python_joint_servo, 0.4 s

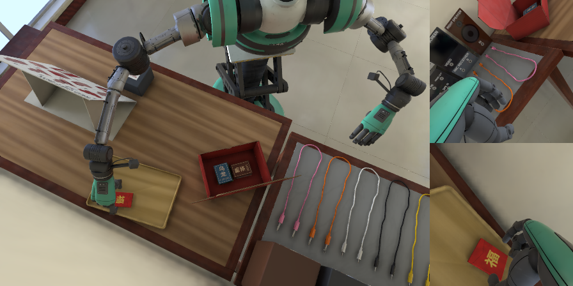R joints 49 78 -38 64 84 -49 -5, 538 -647 40, -1 0 -100, 97 -26 -1, 39, tips 16 10 115, 15 85 119, 6 44 74, -10 40 66, -21 39 60. L joints 25 59 -5 120 80 -73 -24, 480 240 109, 12 -2 -99, -58 81 -9, 35, tips 15 -22 124, 21 -72 125, 4 -72 125, -12 -72 121, -27 -74 109. Torso joints 184. Base. Camera 720 -365 975, -32 9 -94, 19 98 3
right.servo_j([0.851, 1.356, -0.664, 1.109, 1.468, -0.854, -0.085])
right.gripper.move(0.039)
right.move_thumb(0.016, 0.010, 0.115)
right.move_index(0.015, 0.085, 0.119)
right.move_middle(0.006, 0.044, 0.074)
right.move_ring(-0.010, 0.040, 0.066)
right.move_little(-0.021, 0.039, 0.060)
left.servo_j([0.438, 1.028, -0.079, 2.102, 1.396, -1.274, -0.425])
left.gripper.move(0.035)
left.move_thumb(0.015, -0.022, 0.124)
left.move_index(0.021, -0.072, 0.125)
left.move_middle(0.004, -0.072, 0.125)
left.move_ring(-0.012, -0.072, 0.121)
left.move_little(-0.027, -0.074, 0.109)
torso.move(0.184)
base.move(0.000, 0.000, 0.000)

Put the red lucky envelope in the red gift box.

right.servo_j([0.830, 1.326, -0.670, 1.080, 1.465, -0.818, -0.099])
right.move_thumb(0.015, 0.010, 0.115)
right.move_index(0.015, 0.084, 0.117)
right.move_middle(0.006, 0.044, 0.075)
right.move_little(-0.021, 0.039, 0.059)
left.move_thumb(0.016, -0.022, 0.125)
left.move_index(0.022, -0.072, 0.126)
left.move_middle(0.004, -0.071, 0.125)
left.move_ring(-0.012, -0.072, 0.122)
